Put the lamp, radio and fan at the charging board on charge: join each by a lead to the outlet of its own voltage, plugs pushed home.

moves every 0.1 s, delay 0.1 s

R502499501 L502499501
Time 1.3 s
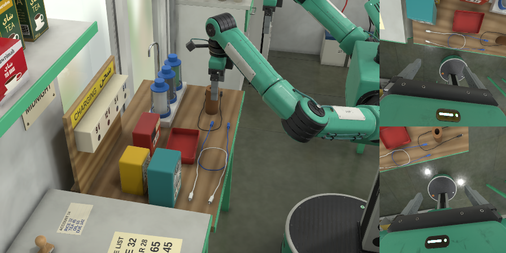C536 R577677659501600501524499597110e623663729 L525688561500600500524500597110e581674499

B502503502
B507510506
L500499499 B515520512
B522529518
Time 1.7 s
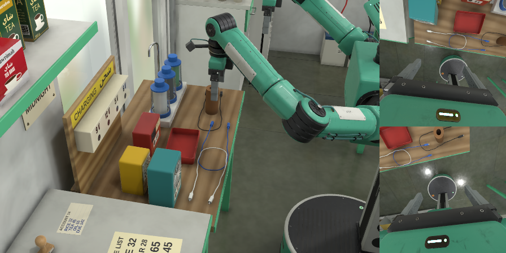C536 R575677657501600500523500597110e621663727 L524688558499600500523500597110e580675497

B527538524
R499500496 B531545528
B535550531
B537552533
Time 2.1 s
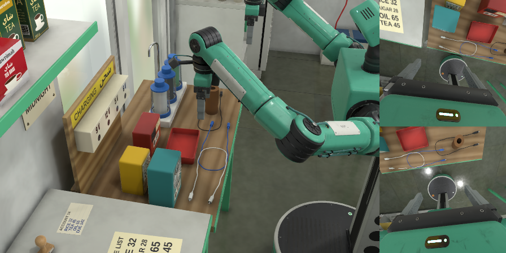C536 R552678629501600501514499599110e591663703 L509688526500600500514500599110e571674470

B537553534
B537553533
B535549531
B531544528
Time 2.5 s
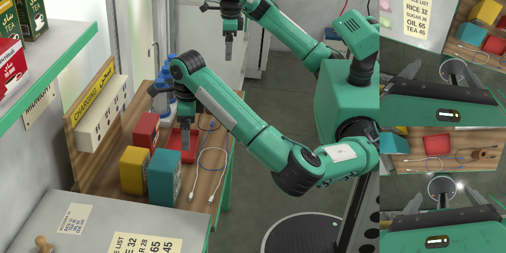C536 R532678601501600501505499600110e568663681 L499688494500600500505500600110e566674448

B526536524
B520528518
B514519512
B506509506
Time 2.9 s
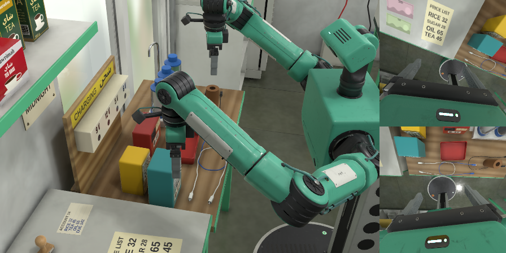C536 R520678578501600501499499600110e548663659 L493689470500600501499499600110e563674426

L502498503
hold
hold
hold
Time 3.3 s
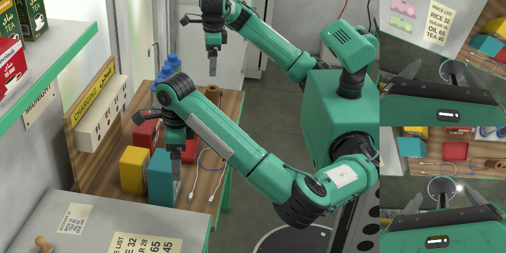C536 R519677577501600501498499600110e546663656 L493688469499600500498500600110e563674423

hold
hold
hold
R502506499500498501460e502498501
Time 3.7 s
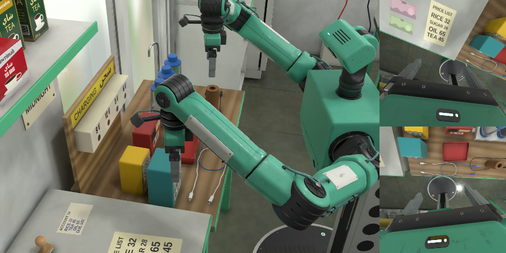C536 R519678577501600501498499600110e545663656 L493689468500600500498500600110e563675423

R502514494500495503460e505495503 L501499501
R502523489499491504460e506493504
R503531485499488505460e507492504
R503538483499486506469e503497502
